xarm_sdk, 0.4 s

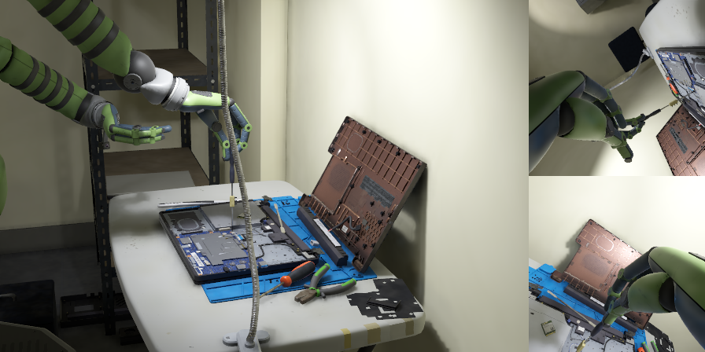R 646 -340 193, 36 -1 -93, 93 3 36, 1, tips 17 33 146, 24 48 142, 6 50 141. L 532 -168 201, 90 -43 0, 43 90 1, 26, tips 15 -20 147, 23 -62 144, 7 -62 144. Camera 354 -1687 597, 25 92 -31, 97 -26 0
right.set_servo_cartesian([645.7, -339.5, 193.2, 159.0, 0.9, 91.4])
right.set_gripper_position(7)
right.move_thumb(17.5, 33.1, 146.5)
right.move_index(24.1, 48.1, 141.7)
right.move_middle(5.7, 49.9, 140.9)
left.set_servo_cartesian([531.7, -168.3, 200.7, 104.5, 89.6, 78.8])
left.set_gripper_position(191)
left.move_thumb(15.0, -20.4, 146.6)
left.move_index(22.7, -61.7, 143.9)
left.move_middle(6.7, -62.1, 143.8)

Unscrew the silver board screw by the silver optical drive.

right.set_servo_cartesian([643.9, -341.9, 187.1, 159.1, 0.8, 104.5])
right.set_gripper_position(0)
right.move_thumb(17.4, 47.2, 145.3)
right.move_index(21.0, 37.9, 136.8)
right.move_middle(5.7, 43.2, 138.0)
left.set_servo_cartesian([532.0, -168.2, 200.5, 104.5, 89.6, 78.9])
left.set_gripper_position(192)
left.move_thumb(15.2, -19.7, 146.3)
left.move_middle(6.6, -61.6, 143.8)
